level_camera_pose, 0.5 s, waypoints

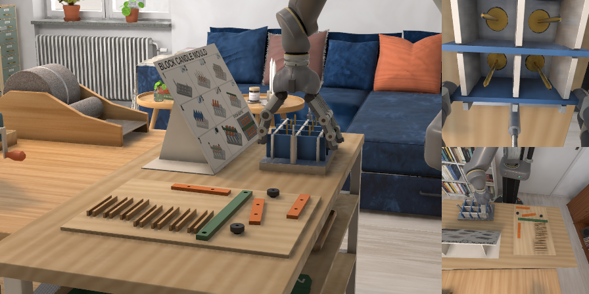R 181 406 1628, 1 100 0, 96 -1 -28, 140, tips 0 -82 177, 30 101 174, 0 80 179, -30 95 177. Camera 1264, 0 26 97, 100 1 0
R545602657501600500596499472140t500500500i500500500m500500500r500500500

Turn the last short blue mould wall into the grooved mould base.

R545602657501600500596499472150t500493500i500503498m500506500r500504498
